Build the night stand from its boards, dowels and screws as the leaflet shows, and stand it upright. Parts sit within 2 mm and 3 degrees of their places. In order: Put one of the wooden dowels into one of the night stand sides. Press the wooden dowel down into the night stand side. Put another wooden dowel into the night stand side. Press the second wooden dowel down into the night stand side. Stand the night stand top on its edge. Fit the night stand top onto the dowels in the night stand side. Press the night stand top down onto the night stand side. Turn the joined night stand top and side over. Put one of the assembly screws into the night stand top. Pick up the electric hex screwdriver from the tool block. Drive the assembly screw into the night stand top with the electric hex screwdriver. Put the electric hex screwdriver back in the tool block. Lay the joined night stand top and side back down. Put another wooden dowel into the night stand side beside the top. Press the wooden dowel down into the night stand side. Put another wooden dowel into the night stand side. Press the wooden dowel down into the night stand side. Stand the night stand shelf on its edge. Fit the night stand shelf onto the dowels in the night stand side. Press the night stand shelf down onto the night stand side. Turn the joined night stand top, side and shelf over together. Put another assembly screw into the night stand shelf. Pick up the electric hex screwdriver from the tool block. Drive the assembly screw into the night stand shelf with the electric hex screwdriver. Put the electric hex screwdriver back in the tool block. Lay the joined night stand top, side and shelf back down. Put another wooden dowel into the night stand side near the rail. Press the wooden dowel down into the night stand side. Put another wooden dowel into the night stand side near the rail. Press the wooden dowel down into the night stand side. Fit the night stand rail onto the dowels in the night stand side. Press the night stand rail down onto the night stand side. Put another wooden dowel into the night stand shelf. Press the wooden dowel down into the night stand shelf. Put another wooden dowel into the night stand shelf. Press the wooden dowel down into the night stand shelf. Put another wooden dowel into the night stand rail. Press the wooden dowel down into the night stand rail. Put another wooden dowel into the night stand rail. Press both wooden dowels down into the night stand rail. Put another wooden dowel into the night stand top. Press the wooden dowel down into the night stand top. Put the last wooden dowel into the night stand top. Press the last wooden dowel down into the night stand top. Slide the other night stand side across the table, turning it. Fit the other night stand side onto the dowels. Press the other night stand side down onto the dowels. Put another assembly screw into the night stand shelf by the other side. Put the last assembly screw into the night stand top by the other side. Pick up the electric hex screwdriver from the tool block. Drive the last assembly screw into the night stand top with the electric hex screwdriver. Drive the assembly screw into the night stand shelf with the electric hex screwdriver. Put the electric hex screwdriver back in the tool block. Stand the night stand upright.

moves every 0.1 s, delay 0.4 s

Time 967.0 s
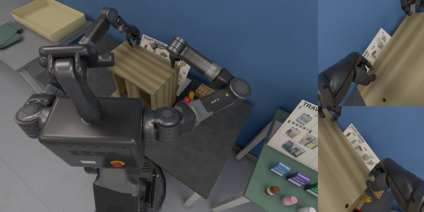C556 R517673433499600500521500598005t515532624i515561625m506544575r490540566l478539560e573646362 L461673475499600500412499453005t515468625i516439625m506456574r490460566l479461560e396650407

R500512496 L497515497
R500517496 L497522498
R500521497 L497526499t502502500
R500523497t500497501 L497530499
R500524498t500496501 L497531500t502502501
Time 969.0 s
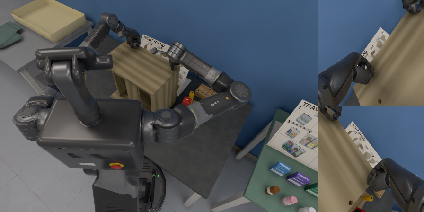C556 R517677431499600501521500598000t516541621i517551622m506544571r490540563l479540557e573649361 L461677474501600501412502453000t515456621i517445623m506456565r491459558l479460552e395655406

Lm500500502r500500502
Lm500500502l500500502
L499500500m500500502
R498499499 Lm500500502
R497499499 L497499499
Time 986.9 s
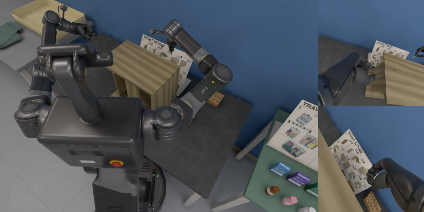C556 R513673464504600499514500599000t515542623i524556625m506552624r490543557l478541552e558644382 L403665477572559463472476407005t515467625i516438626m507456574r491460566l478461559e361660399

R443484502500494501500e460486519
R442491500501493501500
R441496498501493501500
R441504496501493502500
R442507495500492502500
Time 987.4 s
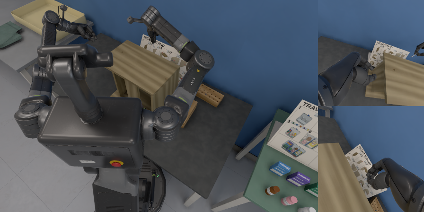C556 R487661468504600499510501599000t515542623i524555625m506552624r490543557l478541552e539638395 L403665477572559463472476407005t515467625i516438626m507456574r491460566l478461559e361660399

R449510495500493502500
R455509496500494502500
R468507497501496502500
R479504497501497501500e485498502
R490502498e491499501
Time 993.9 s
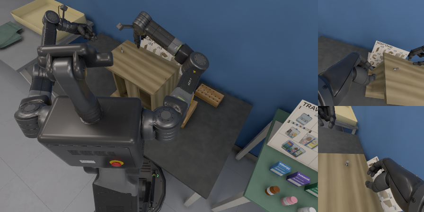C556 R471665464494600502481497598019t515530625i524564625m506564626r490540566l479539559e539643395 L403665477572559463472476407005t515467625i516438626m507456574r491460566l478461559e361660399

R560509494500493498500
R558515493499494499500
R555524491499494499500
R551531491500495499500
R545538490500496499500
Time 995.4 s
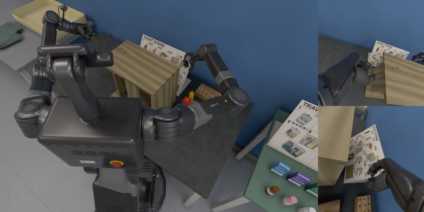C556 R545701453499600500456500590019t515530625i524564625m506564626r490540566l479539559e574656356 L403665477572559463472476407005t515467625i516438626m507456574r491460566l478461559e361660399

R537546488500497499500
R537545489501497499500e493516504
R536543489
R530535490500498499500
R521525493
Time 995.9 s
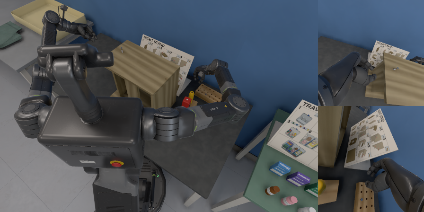C556 R563724447499600499452501588019t515530625i524564625m506564626r490540566l479539559e575662352 L403665477572559463472476407005t515467625i516438626m507456574r491460566l478461559e361660399

R510513496
hold
hold
hold
R500498499
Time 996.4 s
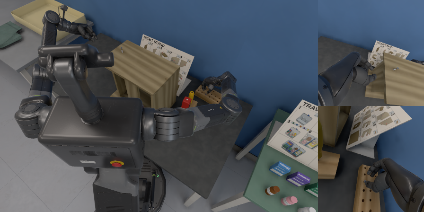C556 R579743443500600499449501586019t515530625i524564625m506564626r490540566l479539559e570670355 L404665477572559463472476407005t515467625i516438626m507456574r491460566l478461559e361660399

hold
hold
hold
hold
hold
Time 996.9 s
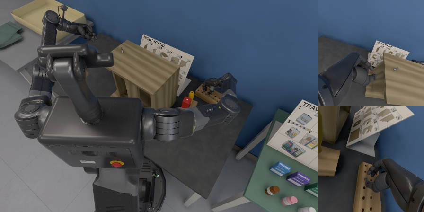C556 R580744442500600499449501586019t515530625i524564625m506564626r490540566l479539559e570671355 L403665477572559463472476407005t515467625i516438626m507456574r491460566l478461559e361660399

R498497500
R497497500
hold
hold
R499499499
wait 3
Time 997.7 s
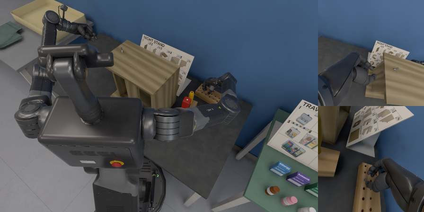C556 R580744443500600499449501586019t515530625i524564625m506564626r490540566l479539559e570670355 L404665477572559463472476407005t515467625i516438626m507456574r491460566l478461559e361660399

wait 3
R500505499501500500500t500501500i500499500m500499500
R501511498t500506499i500497499m500497499r500500499
R500514498501499500500t500503500i500498500m500497500r500500501
R499512499t500503499m500498499r500501500
R499510499t501506498i499497499m500497499r500501498l500501498
R499508498t500499500i500499500m500500501r499500500l500500501
R499504498m500501501r500500501l500500501
hold
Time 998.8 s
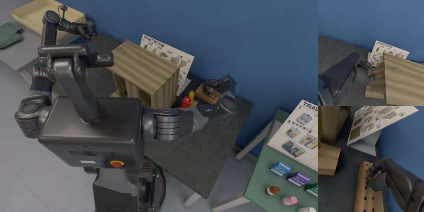C556 R580748443500600500448500586013t515533624i524562625m506561625r490540566l479539559e568673357 L404665477572559463472476407005t515467625i516438626m507456574r491460566l478461559e361660399

Rt499496501
Rt499495502
Ri501502501
Rt499501501i500496500m500496500
R500501498t499503500i500495500m500495500
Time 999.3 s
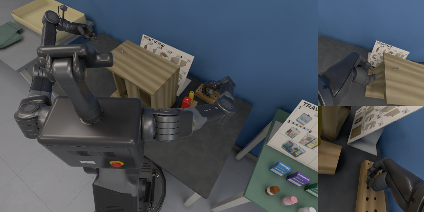C556 R580750443500600501448499586009t516536623i523560625m506560625r490541566l479539560e566674358 L403665477572559463472476407005t515467625i516438626m507456574r491460566l478461559e361660399

R500500498t500504500i500494500m500495500
Rt500504500i500495500m500495500
Rt500499500i500494500m500499500
Rt500504499i499498499m500498499
Rt500509497i499497498m500497498r500500497l500500498
Rt501513495m499495497l501500497
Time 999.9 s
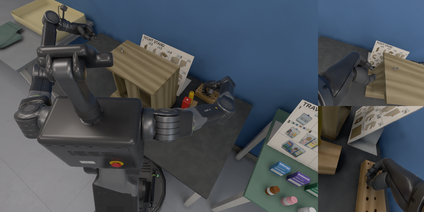C556 R580750443500600500448500586004t515537624i524556626m506556626r490541566l479539560e567674358 L403665477572559463472476407005t515467625i516438626m507456574r491460566l478461559e361660399

Rt501512496i499497498r500500497
Ri498495498m500495498r500500497l501501497
Rt500509497m500495498
Rr500500497l500500498
Rr500500497l500500498
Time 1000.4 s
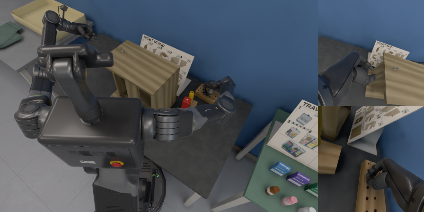C556 R580750442500600500448500586001t516539624i524554625m506555625r490541564l479539558e567674358 L403665477572559463472476407005t515467625i516438626m507456574r491460566l478461559e361660399

hold
Rr499501497l500501498
hold
hold
R500496499t500507498m500497499r500501499l500501499
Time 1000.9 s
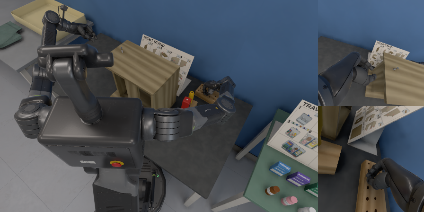C556 R580750443500600500448500586000t516541623i523553625m506552624r491541560l479540554e567674358 L403665477572559463472476407005t515467625i516438626m507456574r491460566l478461559e361660399

R500494499t500506498m500498499
R500490500i500497499r500501499l500501499
R499486499t500504499
R499483499m500498499r500501500
R499482499
R499482499l501499501
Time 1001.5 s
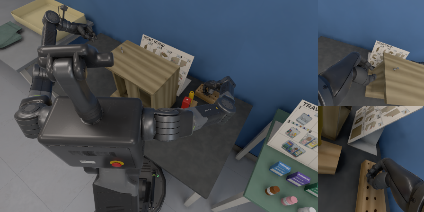C556 R580750442500600500448500585000t516541623i523553625m506553624r490542557l478541552e567674357 L403665477572559463472476407005t515467625i516438626m507456574r491460566l478461559e361660399

R499481500
R499482499
R499482499
R499485499
R499488499
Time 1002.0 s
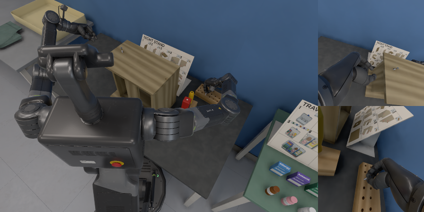C556 R580743443500600500448500586000t516541624i524553625m506553624r490543557l478542551e570671355 L403665477572559463472476407005t515467625i516438626m507456574r491460566l478461559e361660399

hold
hold
hold
hold
hold
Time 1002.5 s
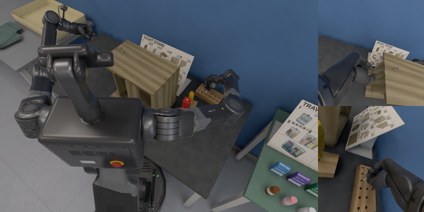C556 R580736443500600500448500586000t516541624i524552625m506553624r490543557l479541552e572668353 L403665477572559463472476407005t515467625i516438626m507456574r491460566l478461559e361660399

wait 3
R498488499e504492498
R495477497
R486464492500499500500
R475458486500498500500
R467455483500497500500
R465455482500497500500
R464455482500497500500
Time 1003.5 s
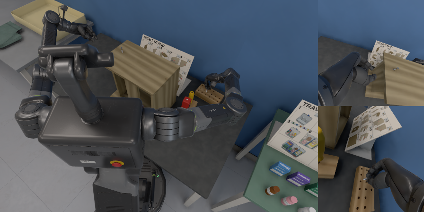C556 R580732442500600500448500586000t516541624i524552625m506553624r490543557l479541552e574665351 L404665477572559463472476407005t515467625i516438626m507456574r491460566l478461559e361660399

R465454482500497500500
R464454482500496501500
R465455481500496501500
R464455481
R465454482499497500500
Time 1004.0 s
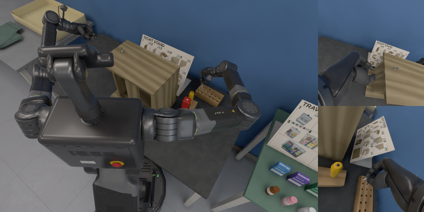C556 R565712435501600500445500583000t516541624i524552625m506553624r490543557l479541552e581654340 L403665477572559463472476407005t515467625i516438626m507456574r491460566l478461559e361660399

R465455482499497500500
R464455482500496500500
R464455481500497501500
R464455482500496501500e499494508
R462457482499496500500e498495514
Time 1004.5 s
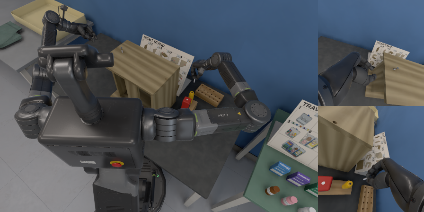C556 R549691427500600501441500581000t516541624i524552625m506553624r490543557l479541552e583646334 L404665477572559463472476407005t515467625i516438626m507456574r491460566l478461559e361660399

R459460483499496500500e496498520
R454467484499495500500
R451475486500494500500
R455490488500494500500
R463502492
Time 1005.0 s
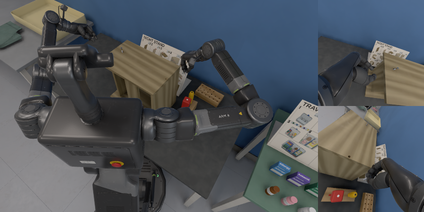C556 R532670419500600501436500577000t516541624i524552625m506553624r490543557l479541552e583643336 L404665477572559463472476407005t515467625i516438626m507456574r491460566l478461559e361660399

R476510495
R487510497500499501500
R494506498
hold
hold
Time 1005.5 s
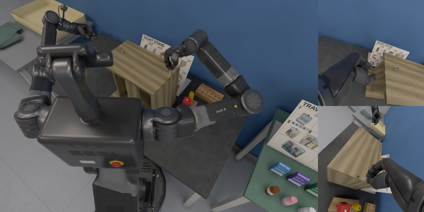C556 R511661413501600500430500571000t516541624i524552625m506553624r490543557l479541552e579645348 L403665477572559463472476407005t515467625i516438626m507456574r491460566l478461559e361659399

hold
hold
hold
hold
R500500498
hold
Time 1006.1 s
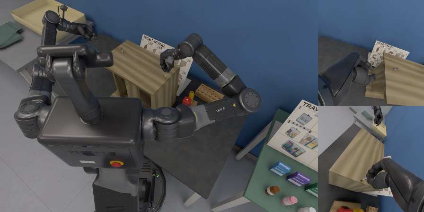C556 R507664413500600500429500571000t516541624i524552625m506553624r490543557l479541552e579646349 L403665477572559463472476407005t515467625i516438626m507456574r491460566l478461559e361660399

hold
R500499499
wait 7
R499501497502500499500
R499503495504500499500
R499505495505500499500
R500505495504500499500
R499505497503500499500
